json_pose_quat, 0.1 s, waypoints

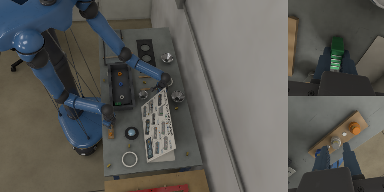R 433 -152 71, 0 -1 -100, 12 -99 1, 27. L 605 250 43, -6 -8 -100, 72 -70 1, 21. Base. Camera 890 -650 1587, -21 47 -86, 87 50 6
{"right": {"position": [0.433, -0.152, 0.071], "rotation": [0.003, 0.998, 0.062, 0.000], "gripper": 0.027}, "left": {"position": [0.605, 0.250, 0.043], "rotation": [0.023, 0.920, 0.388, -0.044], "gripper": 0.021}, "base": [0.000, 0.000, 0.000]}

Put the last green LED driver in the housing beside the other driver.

{"right": {"position": [0.433, -0.152, 0.072], "rotation": [0.002, 0.998, 0.069, 0.001]}, "left": {"position": [0.604, 0.253, 0.068], "rotation": [0.020, 0.921, 0.386, -0.042], "gripper": 0.000}, "base": [0.000, 0.000, -0.001]}
